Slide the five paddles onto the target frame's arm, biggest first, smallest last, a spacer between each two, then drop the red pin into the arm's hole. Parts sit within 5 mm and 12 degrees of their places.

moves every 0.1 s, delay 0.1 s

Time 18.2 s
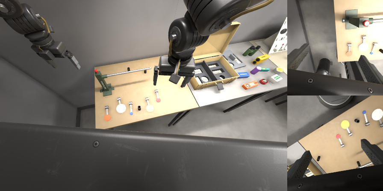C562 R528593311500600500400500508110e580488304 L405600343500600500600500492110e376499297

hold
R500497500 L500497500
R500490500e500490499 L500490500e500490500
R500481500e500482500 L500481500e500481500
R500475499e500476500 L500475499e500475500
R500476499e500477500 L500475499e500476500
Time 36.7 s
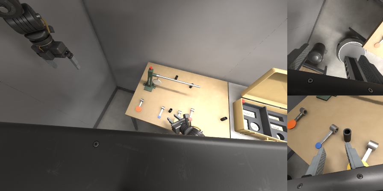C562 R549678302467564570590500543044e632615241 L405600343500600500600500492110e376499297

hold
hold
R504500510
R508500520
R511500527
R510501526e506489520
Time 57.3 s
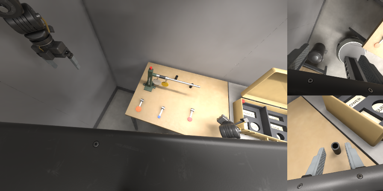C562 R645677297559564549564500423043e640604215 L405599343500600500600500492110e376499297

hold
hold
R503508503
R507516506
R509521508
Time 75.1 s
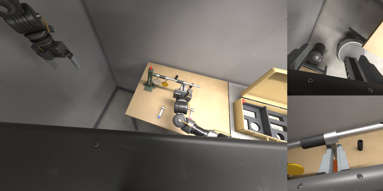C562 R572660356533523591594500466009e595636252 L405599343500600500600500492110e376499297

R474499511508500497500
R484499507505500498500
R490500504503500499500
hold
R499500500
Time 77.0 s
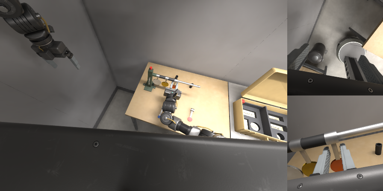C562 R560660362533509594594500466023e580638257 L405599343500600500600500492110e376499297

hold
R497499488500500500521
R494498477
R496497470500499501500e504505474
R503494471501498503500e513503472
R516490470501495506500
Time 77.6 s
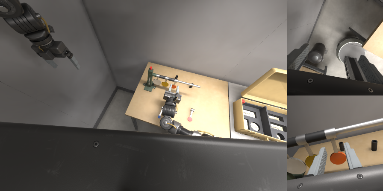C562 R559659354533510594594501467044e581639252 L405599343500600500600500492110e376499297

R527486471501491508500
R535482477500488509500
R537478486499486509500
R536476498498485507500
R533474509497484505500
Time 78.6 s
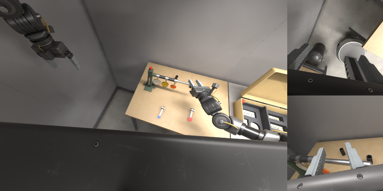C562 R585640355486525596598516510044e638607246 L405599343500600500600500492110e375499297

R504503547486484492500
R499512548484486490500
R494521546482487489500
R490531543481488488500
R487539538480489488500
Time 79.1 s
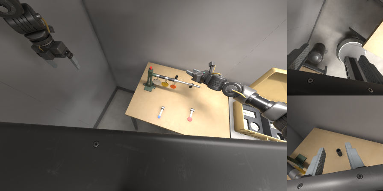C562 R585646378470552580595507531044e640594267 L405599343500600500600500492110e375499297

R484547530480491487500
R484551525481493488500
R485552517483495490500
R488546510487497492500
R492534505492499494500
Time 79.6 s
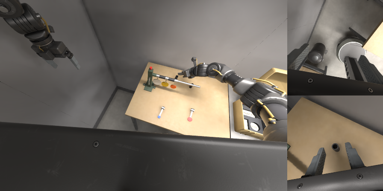C562 R578669391472578556591501542044e620593295 L405600343500600500600500492110e376499297

R496521503
R499509501499500499500
hold
hold
hold
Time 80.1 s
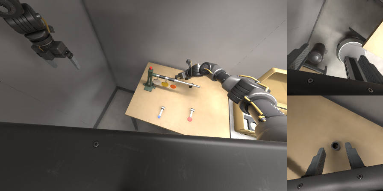C562 R577677393475582552590500543044e609595301 L405599343500600500600500492110e375499297

hold
R498509503
R497518506
R496524507
R496523508
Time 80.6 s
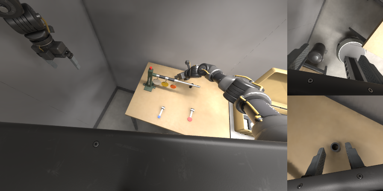C562 R576681394475582552590500543044e606596303 L405599343500600500600500492110e375499297

R496519506
R497513505
R500507502
hold
hold
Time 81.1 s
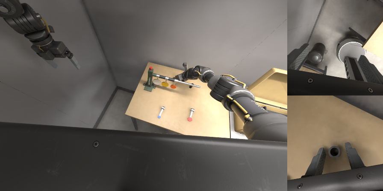C562 R575688396475582552590500543044e593598307 L405600343500600500600500492110e376499297

R500500500500500500460
R500500500500500500460
R499499500500500500460
R500499500500500500465
hold
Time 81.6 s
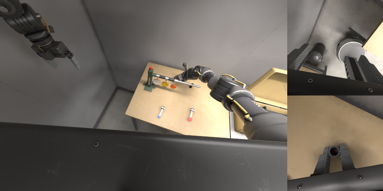C562 R575688396475582552590500543021e593599307 L405600343500600500600500492110e376499297

hold
hold
hold
R500492500
R500484500500501500500
R505474498501503501500
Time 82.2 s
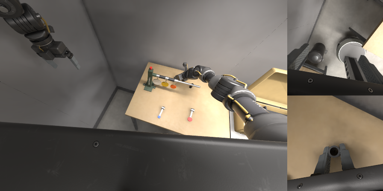C562 R575687396475582552590500543021e594598306 L405600343500600500600500492110e376499297

R511468495501507503500
R521462491503513507500
R527458487505518511500
R532458482507522515500
R533460479508523519500
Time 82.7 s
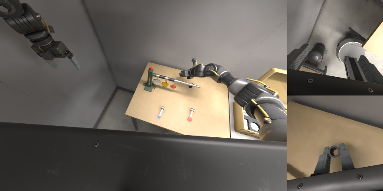C562 R583669392479577560597508524021e615596296 L405600343500600500600500492110e376499297

R532466476508522523500
R529470474508520525500
R526476472508517527500
R524480471508515529500
R521485469507512531500
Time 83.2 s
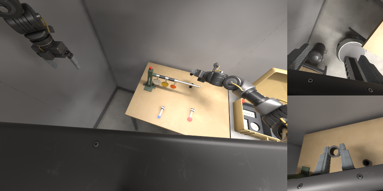C562 R597654380475559577589545494021e636597271 L405599343500600500600500492110e375499297

R519488468506509532500
R516493467505506533500
R514497466504504533500
R512500464503502534500
R511502463502499534500
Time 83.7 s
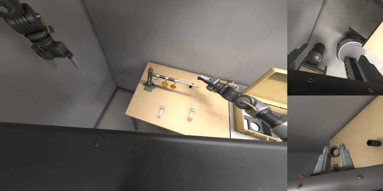C562 R606649364460534585552585490021e644598249 L405599343500600500600500492110e375499297

R508506462501497534500
R506508464500495532500
R501509470499495526500
R498507479499496519500
R496504489500497511500
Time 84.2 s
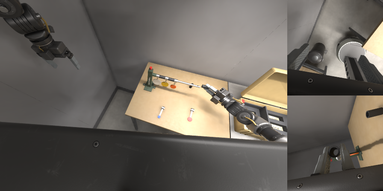C562 R608652347444509582503600492021e642604237 L405599343500600500600500492110e375499297

R497502496
hold
hold
hold
R495500502
R490499503
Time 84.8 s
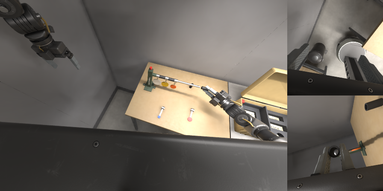C562 R607653345442505581497600492021e640606236 L405599343500600500600500492110e375499297

R487499504
R488500504
R485500505
R482500507
R476500508
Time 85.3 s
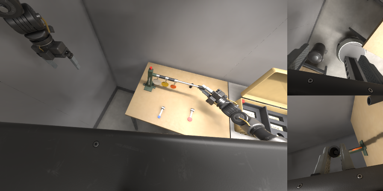C562 R601652347442505581497600492021e639608237 L405599343500600500600500492110e376499297

R474500509
R476500508
R482500506
R490500503
hold
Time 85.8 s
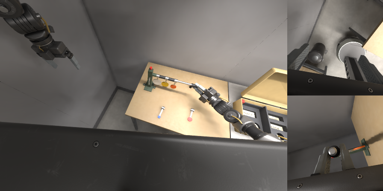C562 R590652351442505581497600492021e635612240 L405600343500600500600500492110e376499297

hold
hold
hold
R500499500500500500514
hold
hold
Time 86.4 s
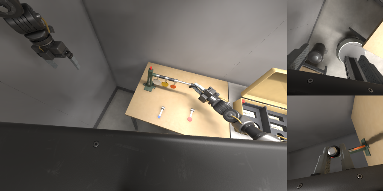C562 R590652351442505581497600492023e635612240 L405599343500600500600500492110e376499297

hold
hold
hold
R500499489
R499499477499499499500
R499501468494497495500
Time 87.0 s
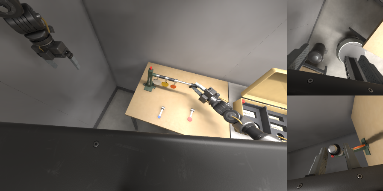C562 R590652349442505581497600492035e635611239 L405600343500600500600500492110e376499297

R498504469488493489500e527466491
R498509476484490483500e530459505
R497513483482488478500
R497517487482488476500
R498518486482487475500
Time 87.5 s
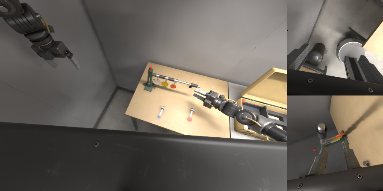C562 R588656337437537568524593471035e646597237 L405599343500600500600500492110e375499297

R499520483483487474500
R500519481483487474500
R500521480484487474500
R501522479483488473500
R502524478483489473500
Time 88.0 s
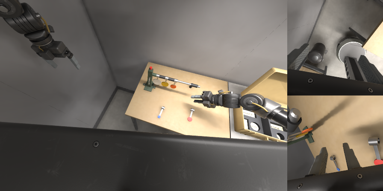C562 R588666328451578539566562458035e649589249 L405599343500600500600500492110e375499297

R504523477483490473500
R505525474482492474500
R507525472483494474500
R507524476486496479500e475511536
R506522481489498484500e479506531
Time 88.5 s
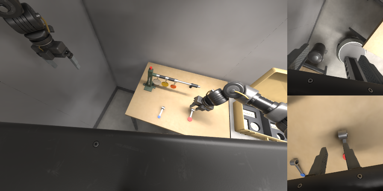C562 R591678316488599509590514458035e642593266 L405599343500600500600500492110e376499297

R504516489493500490500e487501521
R501511494e493500512
R500505498499500499500
hold
hold
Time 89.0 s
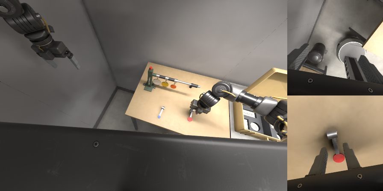C562 R593684312500600500591500459035e636594275 L405599343500600500600500492110e376499297

hold
R499507500
R499514500
R500518499
R500517500
R500515500
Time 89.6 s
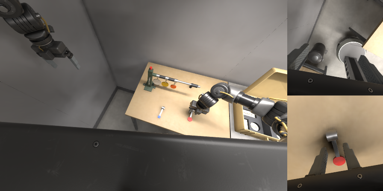C562 R593688312500600500591500459035e635596275 L405599343500600500600500492110e376499297

R500511500
R500506500
hold
hold
R500500500500500500465
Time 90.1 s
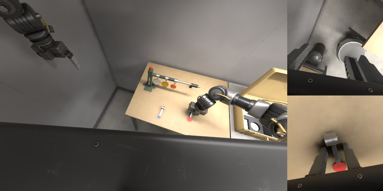C562 R593693312500600500591500459035e634598274 L405599343500600500600500492110e376499297

hold
hold
hold
hold
hold
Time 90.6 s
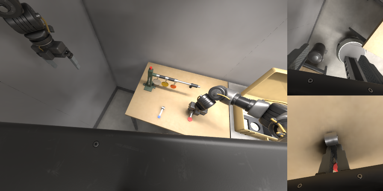C562 R592693312500600500591500459009e634598274 L405599343500600500600500492110e375499297

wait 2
R500488500
R500478500501500500500
R502473505509497503500
R503475509517495506500
R506479513523494507500
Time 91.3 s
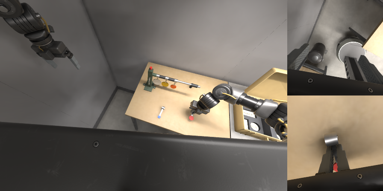C562 R593685313498600507592505461009e637595272 L405599343500600500600500492110e376499296

R507482516526495506500
R510484520527497505500
R511485522526499503500
R512485524525501501500
R512485524525502499500
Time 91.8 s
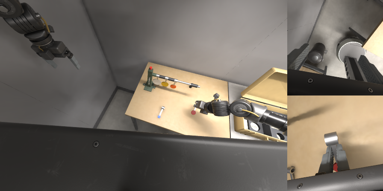C562 R597677322489588547593526473009e648589253 L405599343500600500600500492110e375499297

R514484524525503497500
R515484524525504496500
R515483524525506493500
R514483524525508491500
R513483524524509488500
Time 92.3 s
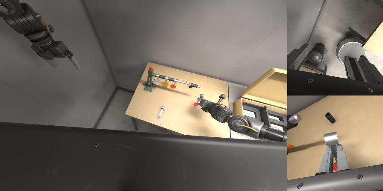C562 R603669334498562578593529479009e648593243 L405599343500600500600500492110e375499297

R512484523524509486500
R509484520523510482500
R506485517522511480500
R501487512519510479500
R496490508515508481500
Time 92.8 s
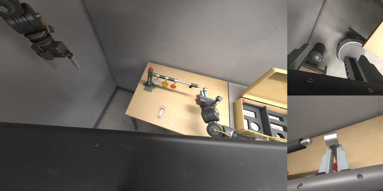C562 R608661344524526593595513472009e634612242 L405599343500600500600500492110e375499297

R492494505510506486500
R491498503505504492500e479514508
hold
hold
R500500500
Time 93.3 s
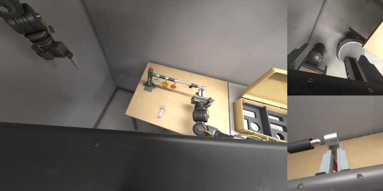C562 R605660346534511594594500466009e621623246 L405600343500600500600500492110e376499297

hold
hold
hold
R495499502
R490500504
R486500505
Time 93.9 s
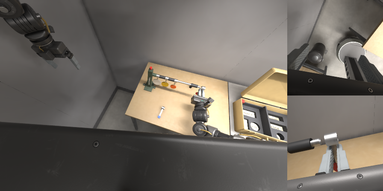C562 R605660346534511594594500466009e621623246 L405600343500600500600500492110e376499297

R484500505e486509501
R477500507e480513500
R470500510e475515504
R461500513
R456500515
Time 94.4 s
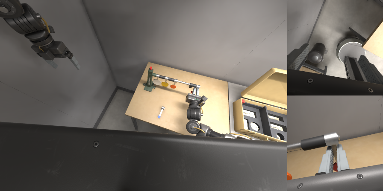C562 R595660350534511594594500466009e612629247 L405599343500600500600500492110e375499297

R459500514
R467500511
R479500507
R488500504
R495500502
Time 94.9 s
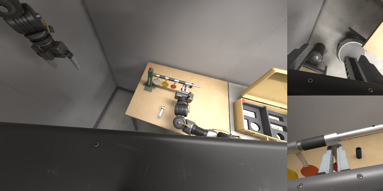C562 R578659356534510593594500466009e598634253 L405600343500600500600500492110e376499297

hold
hold
hold
R500500500500500500514
hold
hold
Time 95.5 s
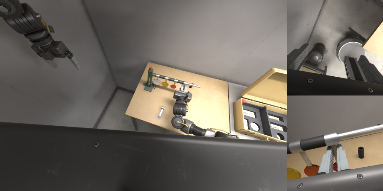C562 R576659357534510594594500466009e597634254 L405599343500600500600500492110e376499297

hold
hold
hold
hold
hold
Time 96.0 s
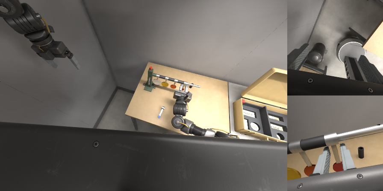C562 R576659357534510594594500466023e596634254 L405599343500600500600500492110e376499297

hold
R496499488500500500521
R493497477500499500500e498506478
R494493472499497501500e504505468
R501488476498495501500e516499468
R512481481496489501500e543485476
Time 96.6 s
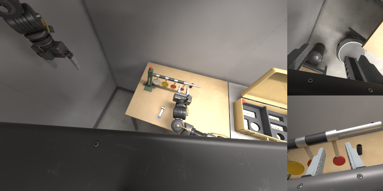C562 R574658350532511594595500468044e597636247 L405599343500600500600500492110e376499297

R521476487494484502500
R527473495492481502500
R528474502491480501500
R529477510491479500500
R529481516490478499500
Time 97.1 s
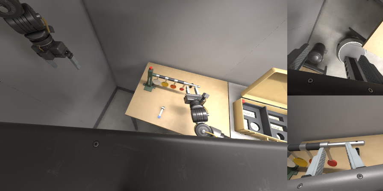C562 R583647345507522597600500492044e626620240 L405599343500600500600500492110e375499297

R530488522489477497500
R531496526488477496500
R531507529487477495500
R530515531487477495500
R527527530487478495500
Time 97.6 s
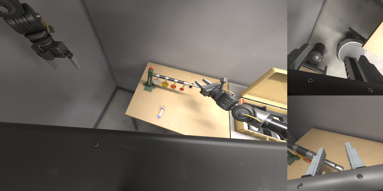C562 R597643355473539588595497530044e650589247 L405599343500600500600500492110e376499297

R522537528487481494500
R516547524488483494500
R510554519489486495500
R505555512491489496500
R501551508493493496500
